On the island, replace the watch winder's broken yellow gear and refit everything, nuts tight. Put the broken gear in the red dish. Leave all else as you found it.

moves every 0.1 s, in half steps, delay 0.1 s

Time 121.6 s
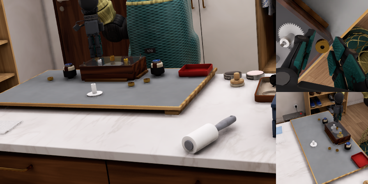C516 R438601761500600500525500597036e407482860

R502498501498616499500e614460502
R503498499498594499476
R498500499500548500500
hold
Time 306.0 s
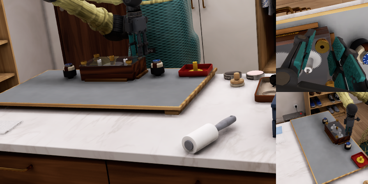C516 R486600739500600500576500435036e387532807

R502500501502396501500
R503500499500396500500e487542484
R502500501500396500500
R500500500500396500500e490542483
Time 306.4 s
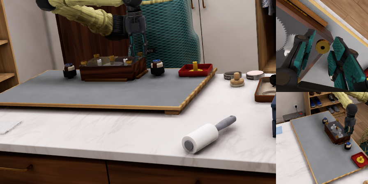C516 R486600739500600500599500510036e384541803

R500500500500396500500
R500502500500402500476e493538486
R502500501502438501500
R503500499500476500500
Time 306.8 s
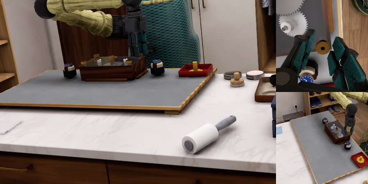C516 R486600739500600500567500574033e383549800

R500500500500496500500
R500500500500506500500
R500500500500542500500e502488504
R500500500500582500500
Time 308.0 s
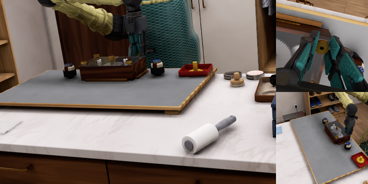C516 R486600739501600500575500434023e388530807

R498500499499610502500e524452521
R498500499500610500500
R498498499500608500500e529450522
R497498501499608502500
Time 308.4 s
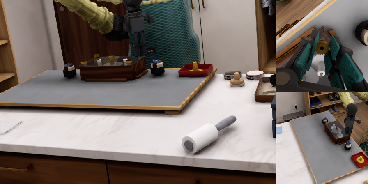C516 R486600739501600500501500400023e394520812

R497498501502608501500e538446526
R497498501502612501500e543448526
R497498501501614503500
R499498502500614500500e555442530
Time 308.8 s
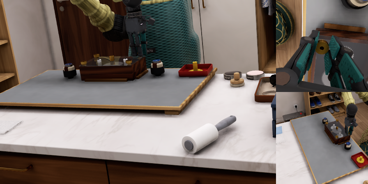C516 R486601739501600500426501432023e403508818

R499498502500614500500
R499498502502614501500e566446530
R499498502502614501500
R500498500500614500500e577450533
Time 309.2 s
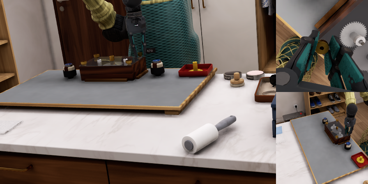C516 R486601739501600500401501513023e416496825

R500496500499614502500
R500496500499614502500e589454533
R500496500500614500500
R500496500500614500500e597466532
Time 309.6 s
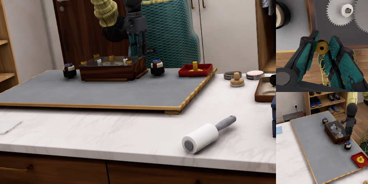C516 R486601739501600500446500584022e435487832

R500496500499612502500
R502496501499612502500e606476528
R503496499499614502500
R501494498499614502500e610490526
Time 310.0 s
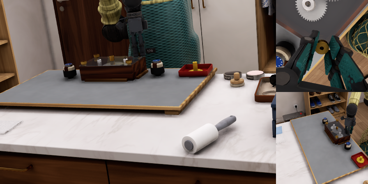C516 R486601739501600500530500595023e457481838

R501494498499608502500
R501494498499568502500
R501494498499524502500
hold
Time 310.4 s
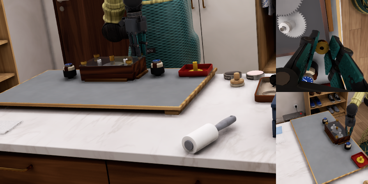C516 R486601739500600500581499559023e472482841

hold
R501494498499498502513
hold
hold
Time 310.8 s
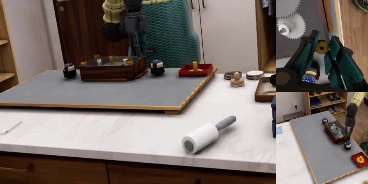C516 R486601739500600500581500558029e472481841

hold
R500502500500476500500
R499502502500430500500e430498486
R497502501500396500500
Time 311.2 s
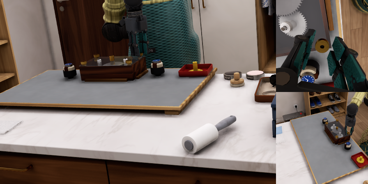C516 R487601739500600500572500570036e466481840

R498500499500384500500e387510474
R502500501502384501500
R500500500502384501500e392524471
R500500500502384501500
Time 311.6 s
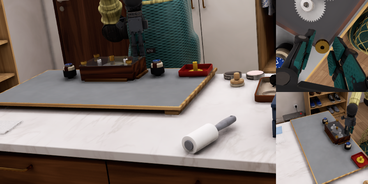C516 R487601739500600500492500600036e442484834

R498500499500384500500e399536468
R502500501500384500500
R500502500502384501500e410546466
R500502500502382501500
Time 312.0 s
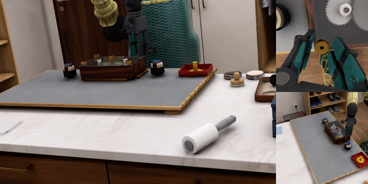C516 R486600739500600500417500556036e421493827

R500502500503384499500e421554466
R502500501501384498500
R500500500500384500500e435556468
R502500501500384500500
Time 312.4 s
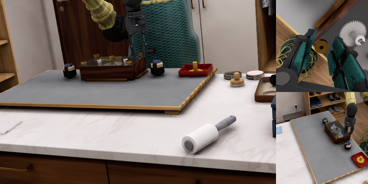C516 R486600739500600500405500470036e405505820

R502502501500386500500e449558468
R500502500502388501500
R500500500502388501500e461556471
R503500499500390500500
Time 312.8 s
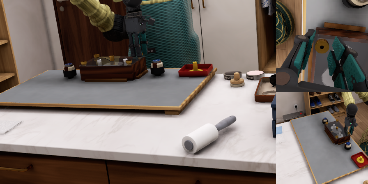C516 R486600739500600500462500408036e395517813

R502502501500392500500e468552476
R502500501500394500500
R500500500500394500500e476548479
R500500500500394500500
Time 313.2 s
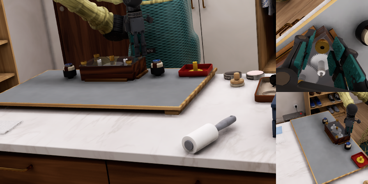C516 R486600739500600500542500409036e389528808

R500502500500394500500e480548479
R502502501500394500500
R502500501502394501500e486544481
R500498500502394501500
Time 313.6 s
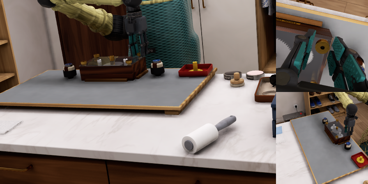C516 R486600739500600500595500469036e385538804

R500502500500394500500e487542484
R500502500500396500500
R500500500500408500477e492536487
R503498499500446500500
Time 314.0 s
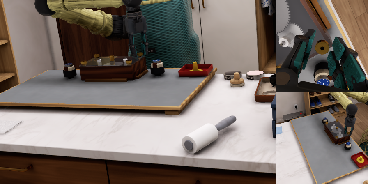C516 R486600739500600500589500545036e383546801

R502500501500482500500
hold
R500498500500512500500
R500498500500550500500e503482507
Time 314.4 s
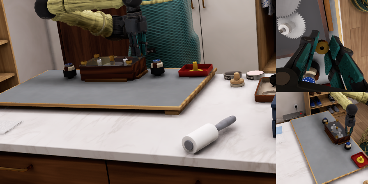C516 R486601739500600500581500558023e383547801

R500498500500588500500
R500498500500604500500e509462516
R500498500500608500500
R498498499500608500500e513458516
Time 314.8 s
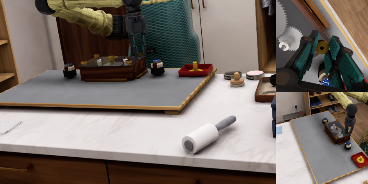C516 R486601739500600500600500497023e385539804

R498498499500606500500
R498498499500606500500e517456518
R498498499499606502500e517458518
R498498499499608502500
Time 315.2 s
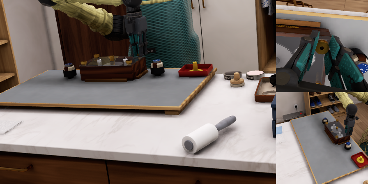C516 R486601739501600500566500425023e388530807

R498498499500608500500e526450522
R498498499500606500500
R497498501499608502500e530448523
R499498502501612503500
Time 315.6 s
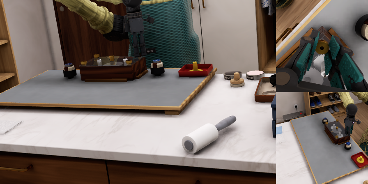C516 R486601739501600500490500400022e394519812

R500498500502612501500e541444525
R500498500500612500500
R499498502500614500500e550444529
R499498502502616501500
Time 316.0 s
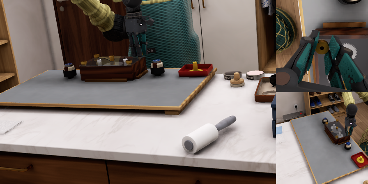C516 R486601739501600500418501443023e403507818

R499496502502616501500e562444530
R500496500499616502500
R500496500499618502500e576446534
R500496500500616500500
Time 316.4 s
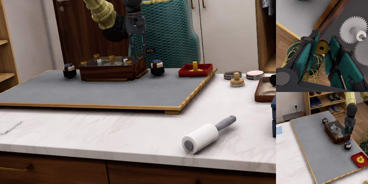C516 R486601739501600500404501528022e418495825

R500496500500616500500
R500496500499616502500e596456533
R500496500499618502500
R500494500500618500500e604466532
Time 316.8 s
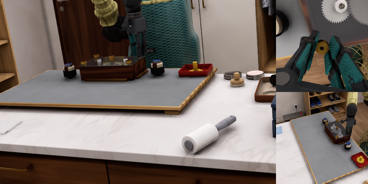C516 R486601739501600500462500593023e438486833

R502494501499616502500
R502494501501616503500e611480529
R502494501501616503500
R500494500499612502500
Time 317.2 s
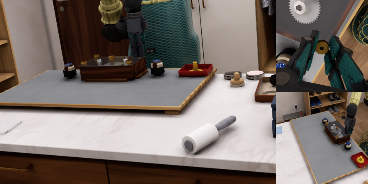C516 R486602739500600501549499587023e461481839

R501494498499572502500e569500515
R501494498499524502500
hold
hold
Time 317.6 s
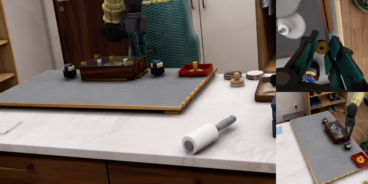C516 R486602739500600501581499558022e470482840

R500494500497500501513
hold
R501494498500498500500
hold
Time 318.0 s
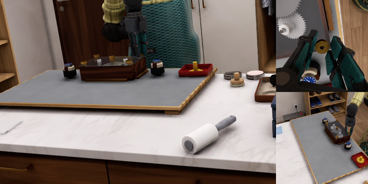C516 R487601739500600500582500558036e470481841

R500502500500476500500
R501500503500430500500
R499500502500396500500e402504480
R497502498500384500500
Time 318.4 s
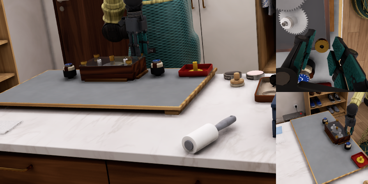C516 R487601739500600500556500583036e458482838

R498502499502382501500e389518471
R502500501502382501500
R500500500500384500500e398530469
R500500500500384500500
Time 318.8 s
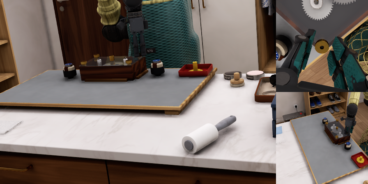C516 R486601739500600500470500595036e435487832

R500500500500384500500e404542467
R502502501500384500500
R500502500502384501500e417552466
R500500500502382501500
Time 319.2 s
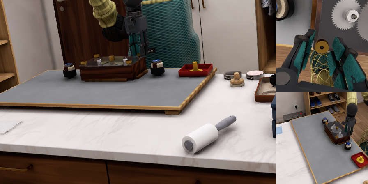C516 R486601739500600500407500536036e415497824

R500500500500384500500e430558467
R502502501500384500500
R502502501502384501500e445558468
R503500499502386501500
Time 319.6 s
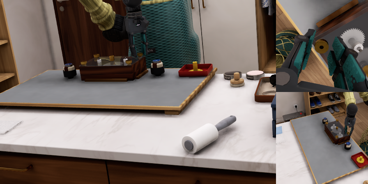C516 R486601739500600500414500450036e402509817

R501500498500388500500e456556473
R500500500500390500500
R499502502502390501500e465554474
R500502500502390501500
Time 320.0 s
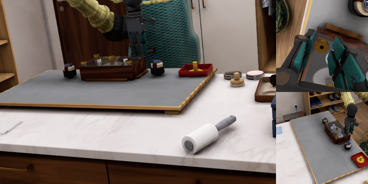C516 R486601739500600500482500402036e393521811

R500502500500394500500e472550477
R502500501500394500500
R502500501500394500500e479548481
R502500501502394501500
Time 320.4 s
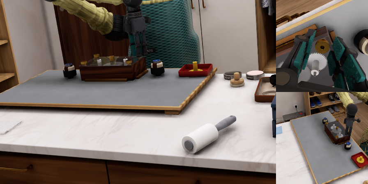C516 R486601739500600500560500420036e387532807

R500502500502394501500e485546480
R502500501500392500500
R500502500500394500500e485544483
R500500500500396500500
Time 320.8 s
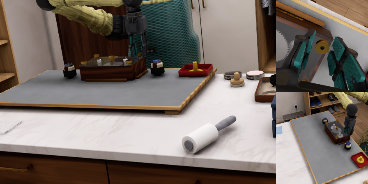C516 R486601739500600500599500489036e384541803

R500500500501396498500e491540484
R500500500502406501477
R500500500500446500500
R503500499500484500500
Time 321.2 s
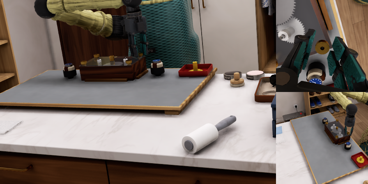C516 R486601739500600500582500557032e383547801

hold
R500498500500510500500e500500500
R500498500500548500500e502488504
R500498500500586500500
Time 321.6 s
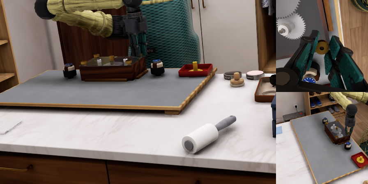C516 R486601739500600500585500553023e383546801

R500498500500602500500e509462516
R500498500500606500500e510464514
R500498500500608500500
R498498499499608502500e515456517
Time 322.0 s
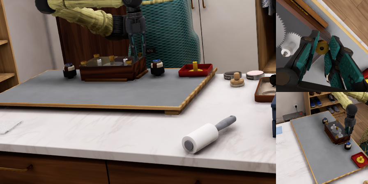C516 R486601739501600500598500479023e385538804

R498498499499608502500
R498498499500608500500e518454520
R498498499500608500500
R498498499499606502500e524452521
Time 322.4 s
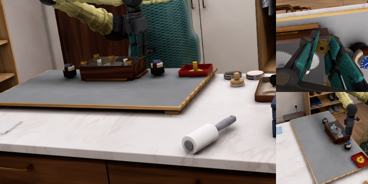C516 R486601739501600500551500414022e389528808

R498498499501606503500
R497498501500608500500e530448523
R499498502500612500500e532448524
R499498502502612501500
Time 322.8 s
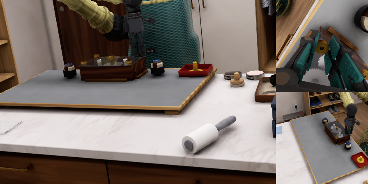C516 R486601739501600500471500404022e395517813

R499498502502612501500e544444527
R499498502501612503500e547446527
R499496502502616501500
R499496502502618501500e561440531
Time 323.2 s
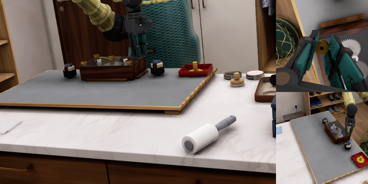C516 R486601739501600500409501459023e405505819

R499496502499618502500
R499496502499616502500e574444533
R502496501500618500500
R502496501500618500500e587450535
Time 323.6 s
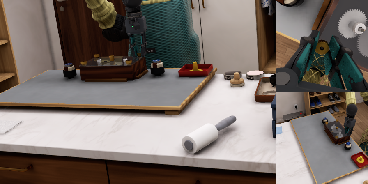C516 R486601739501600500411501546022e421494826

R502496501500618500500
R502496501500616500500e597458534
R502494501501616503500e601464532
R502494501501618503500
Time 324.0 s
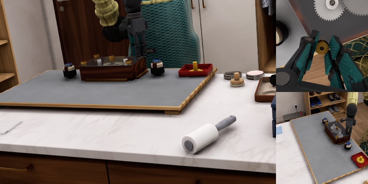C516 R486602739501600500481500598023e441485833

R502494501500616500500e610478531
R502494501499602502500e596486526
R500494500499586502500
R500494500499566502500
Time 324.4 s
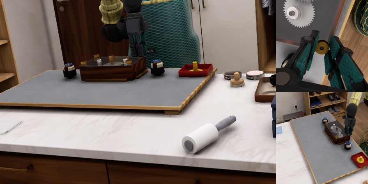C516 R486602739500600501559499581023e462482839

R501494498499550502500
R500494500500530500500
hold
hold
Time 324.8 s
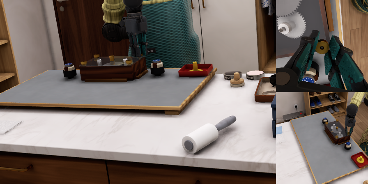C516 R487602739500600501581499559022e469482840

hold
hold
R500494500499500502514
hold
hold
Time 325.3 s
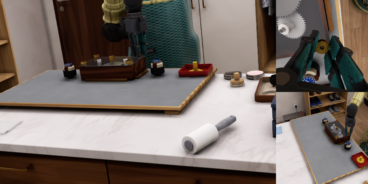C516 R486601739500600500581500559035e469481841

hold
R500504500500484500500
R502502501500440500500e434500487
R502500501500404500500
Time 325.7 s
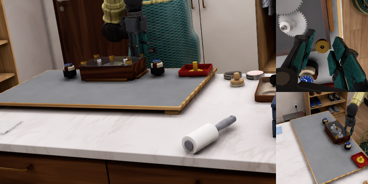C516 R487601739500600500567500574036e463481839

R497502501501392498500
R500502500502388501500e394518472
R500500500502390501500
R500500500502390501500e402530470
